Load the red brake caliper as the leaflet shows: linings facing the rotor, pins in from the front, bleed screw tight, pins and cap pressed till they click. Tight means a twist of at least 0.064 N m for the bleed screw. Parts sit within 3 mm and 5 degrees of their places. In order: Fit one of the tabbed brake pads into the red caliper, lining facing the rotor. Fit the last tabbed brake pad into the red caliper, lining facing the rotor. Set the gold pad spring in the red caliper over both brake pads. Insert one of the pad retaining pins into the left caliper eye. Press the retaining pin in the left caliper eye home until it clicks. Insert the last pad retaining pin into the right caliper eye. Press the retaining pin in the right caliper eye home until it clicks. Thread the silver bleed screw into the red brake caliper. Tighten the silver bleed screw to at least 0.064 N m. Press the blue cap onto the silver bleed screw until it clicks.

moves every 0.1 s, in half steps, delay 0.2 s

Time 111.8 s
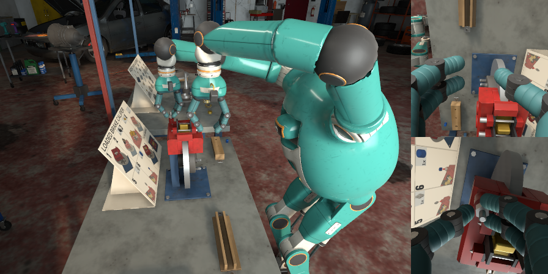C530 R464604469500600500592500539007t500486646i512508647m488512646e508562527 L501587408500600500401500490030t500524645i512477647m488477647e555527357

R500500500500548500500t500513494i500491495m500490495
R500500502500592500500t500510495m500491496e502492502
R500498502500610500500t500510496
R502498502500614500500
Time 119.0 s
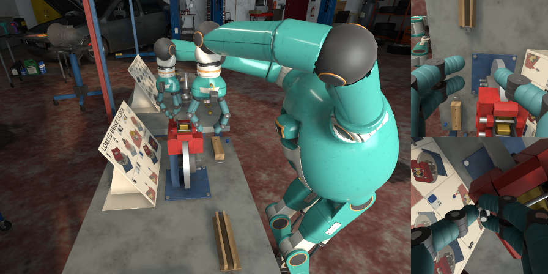C530 R464604470500600500582500443000t500491645i512507646m488509646e508561528 L501587408500600500401500490030t500524645i512477647m488477647e555527357

R502500500498616498500
R504500500500614500500
R504500500500614500500
R502500498500616498500
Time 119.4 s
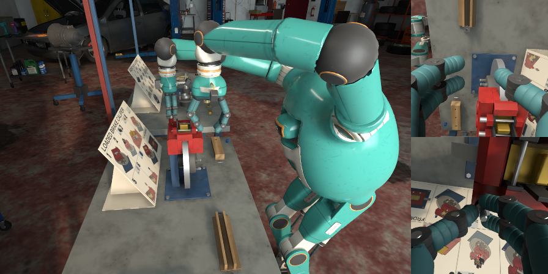C530 R465604470500600499509499400000t500491645i512507646m488509646e509560529 L501587408500600500401500490030t500524645i512477647m488477647e555527357

R502500498500616498500e502490498
R502500498500614500500
R500500498500614500500
R500500498500616498500e504488499
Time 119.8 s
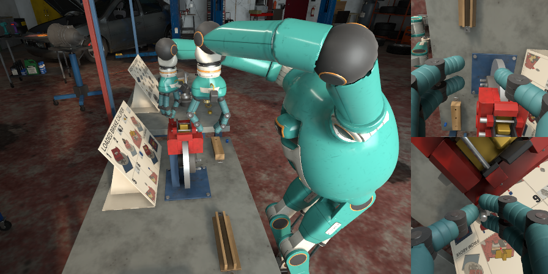C530 R465604470500600500430500429000t500491645i512507646m488509646e509558530 L501587408500600500401500490030t500524645i512477647m488477647e555527357

R500500496500616500500
R499500496500616500500
R498500498498616500500
R498500498498616500500e502488498
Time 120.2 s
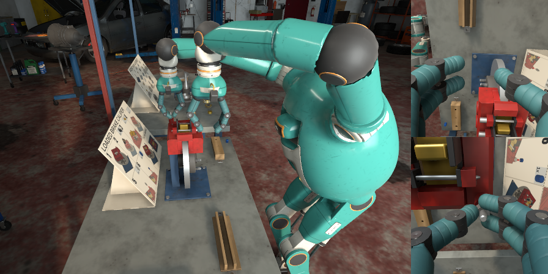C530 R465604469500600500400500509000t500491645i512507646m488509646e510556529 L501587408500600500401500490030t500524645i512477647m488477647e555527357

R498500498500614500500
R496500498500614498500
R496500500500614498500e505486495
R496500500500616500500
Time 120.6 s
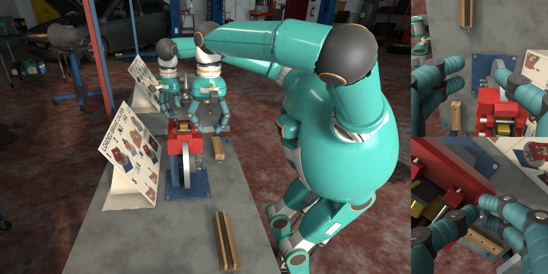C530 R465604469500600500442500582000t500491645i512507646m488509646e510554528 L501587408500600500401500490030t500524645i512477647m488477647e555527357

R496500500500608500500t500508496i500495498m500493497
R498500500500566500500t500503499i500498499m500498499
R500498500500524500500t500499500i500501500m500501500
Rt500498500i500502500m500502500
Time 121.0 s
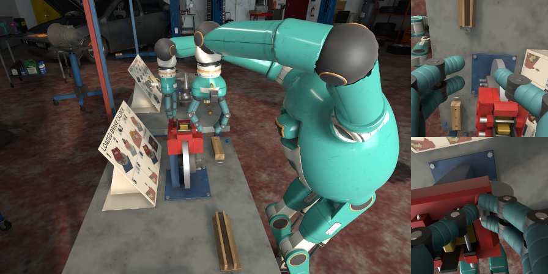C530 R464604469500600500511500599001t500490645i512507646m488509646e511552527 L501587408500600500401500490030t500524645i512477647m488477647e555527357

R500500500t500497500i500503500m500503500
Rt500496500i500504500m500504500
Ri500504500
Ri500504500m500503500
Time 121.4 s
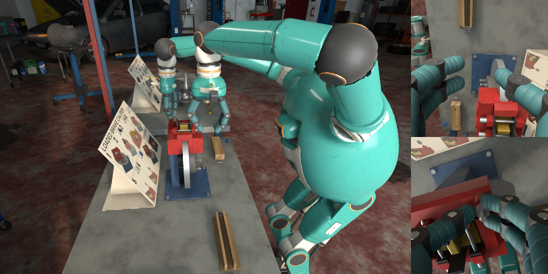C530 R464604469500600500513500599007t500487645i512510646m488512646e511552527 L501587408500600500401500490030t500524645i512477647m488477647e555527357

Ri500502500m500501500
Rm500501500
R500500500500492500500t500499500i500501500
R502500502500450500500m500501500
R501500504500408500500t500499500i500502501e499506506
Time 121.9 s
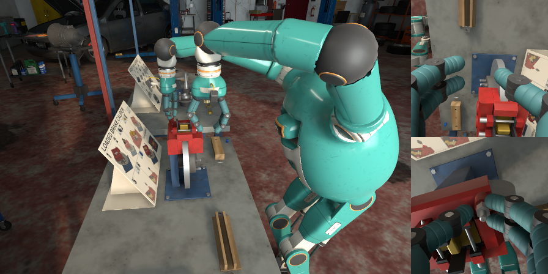C530 R464604468500600500512500599012t500485645i512514646m488515647e511552527 L501587408500600500401500490030t500524645i512477647m488477647e555527357

R502500502500390502500t500499500
R502500500500386502500
R502502502500384500500e496510501
R500500502500384500500
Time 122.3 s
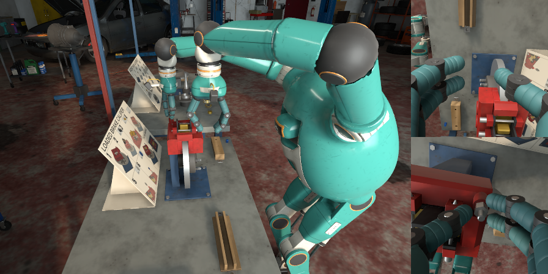C530 R465604469500600499447500585014t500484645i512515647m488515647e510554528 L501587408500600500401500490030t500524645i512477647m488477647e555527357

R500498502500386502500
R502498502500386502500e498504502
R502500502502386500500
R500500502502386500500
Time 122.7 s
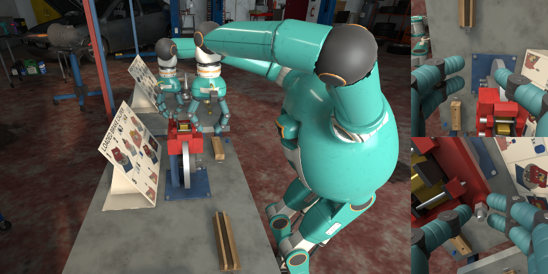C530 R465604469500600499401500514015t500484645i512515647m488515647e510556529 L501587408500600500401500490030t500524645i512477647m488477647e555527357

R498502502500384500500
R498500502500384500500e500506502
R498500500500384500500
R498500500500386502500
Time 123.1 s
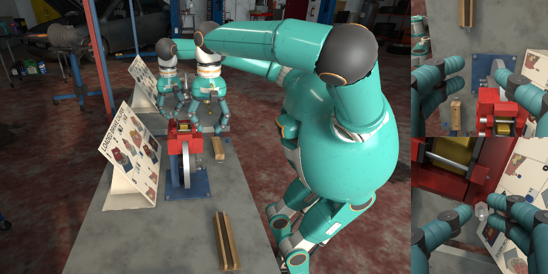C530 R465604470500600500426500433015t500484645i512515647m488515647e509558529 L501587408500600500401500490030t500524645i512477647m488477647e555527357

R498502500500386502500e498504500
R498500502500384500500
R498498500500384500500
R500500498500386502500
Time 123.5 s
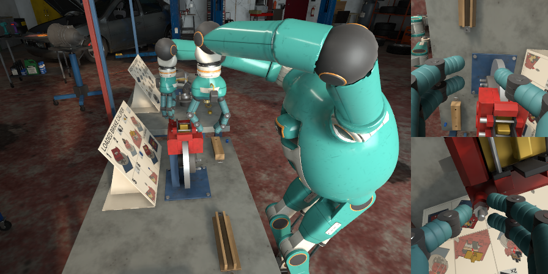C530 R464604470500600500504500400015t500484645i512515647m488515647e509560529 L501587408500600500401500490030t500524645i512477647m488477647e555527357

R500500498500386502500e500502500
R498502500502386500500t500504500i500495500m500496500
R498500498502384502500m500495500
R498502498500384502500t500504500i500494500m500495500
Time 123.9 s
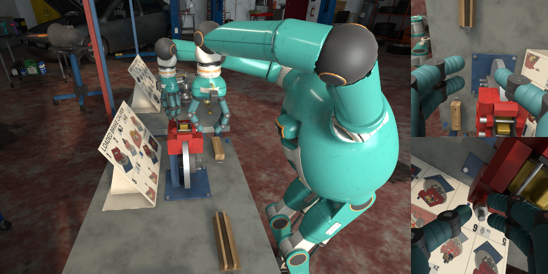C530 R464604470500600499579500438015t500484645i512515647m488515647e508561528 L501586408500600500401500490030t500524645i512477647m488477647e555527357

R498498498500386500500t500504500i500494500m500495500e502500500
R498500498500394500500t500499500i500499500m500498500
R498500498500434500500t500504499i500496498m500497499
R500500500500476500500t500508496i500493496m500494497
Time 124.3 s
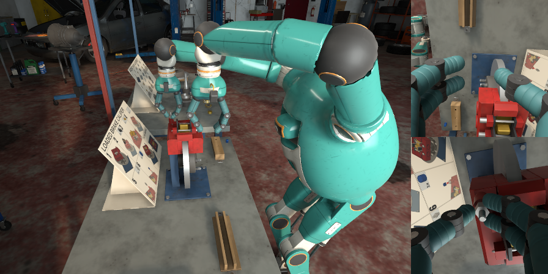C530 R464604469500600500598500520006t500488646i512511648m488511647e508562528 L501587408500600500401500490030t500524645i512477647m488477647e555527357

Rt500512494i500490495m500491495
hold
Rt500511495i500492497m500491496
R500498500t500510496
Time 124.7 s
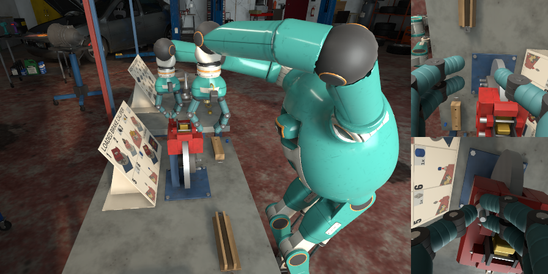C530 R464605469500600499592500539001t500490644i512507645m488509646e508563528 L501587408500600500401500490030t500524645i512477647m488477647e555527357

Ri500493498
hold
hold
R500496500
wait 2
R500498502500548500500
R500498502500596500500
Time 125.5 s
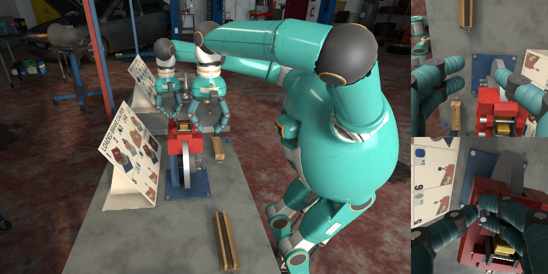C530 R464604469500600500592500539001t500490644i512507646m488509646e508563527 L501587408500600500401500490030t500524645i512477647m488477647e555527357

R500498502500614500500e503490504
R501498504500616500500
R502498502500614500500
R502498502500614498500
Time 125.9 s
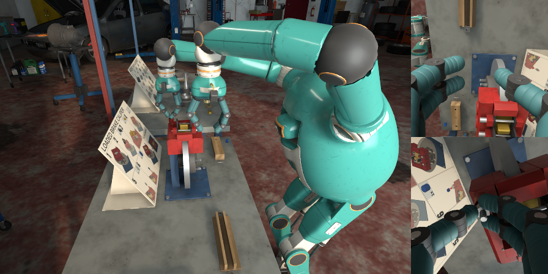C530 R464604470500600500592500462001t500490644i512507646m488509646e508561528 L501587408500600500401500490030t500524645i512477647m488477647e555527357

R502498502500616498500e504490502
R502498502500616500500
R502498500500614500500
R502498500498616500500e501492504
